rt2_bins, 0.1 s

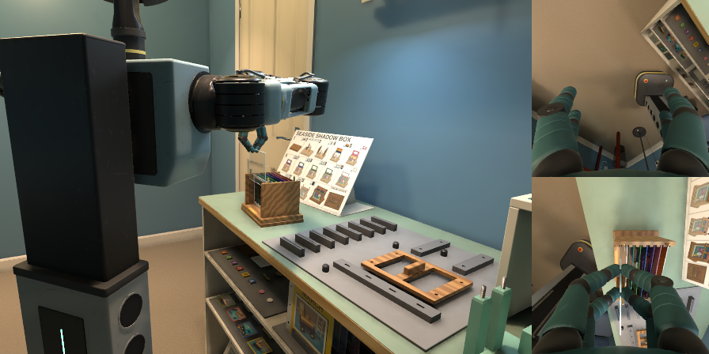R 524 -78 1051, -1 -2 -100, 68 -74 1, 0, tips 19 -6 131, 19 7 131, -19 7 130, -19 -6 130. L 385 422 1132, 0 0 -100, 0 -100 0, 112, tips 19 66 131, 19 -66 131, -19 -66 131, -19 66 131. Base. Camera -537 -507 1203, 92 33 -21, 34 -94 2

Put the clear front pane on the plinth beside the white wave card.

0 127 128 120 129 127 128 255 128 128 128 128 128 128 128 128 128 128 128 128 128 128 128 128 128 128 0 128 128 128 128 128 128 128 128 128 128 128 128 128 128 128
